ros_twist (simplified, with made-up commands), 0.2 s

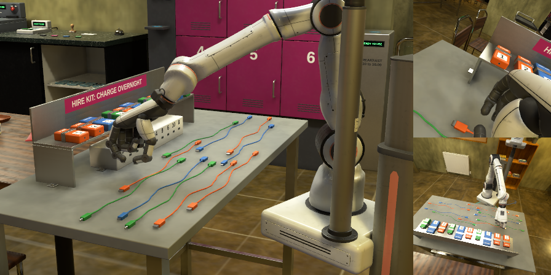R 463 420 890, -7 18 -98, 92 38 0, 9, tips 25 45 155, 25 89 157, 9 61 105, -14 57 93, -31 56 85. Base. Camera -793 1290 1401, 71 -65 -28, -68 -73 0

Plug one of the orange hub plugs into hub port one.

twist: {linear: {x: -0.011, y: 0.017, z: -0.017}, angular: {x: 0.00, y: 0.00, z: 0.00}}
gripper: {position: 0.010}
thumb: {thumb_x: 0.000, thumb_y: 0.000, thumb_z: 0.000}
index: {index_x: 0.000, index_y: 0.000, index_z: 0.000}
middle: {middle_x: 0.000, middle_y: 0.000, middle_z: 0.000}
ring: {ring_x: 0.000, ring_y: 0.000, ring_z: 0.000}
little: {little_x: 0.000, little_y: 0.000, little_z: 0.000}
cmd_vel: {linear: {x: 0.000, y: 0.000}, angular: {z: 0.00}}
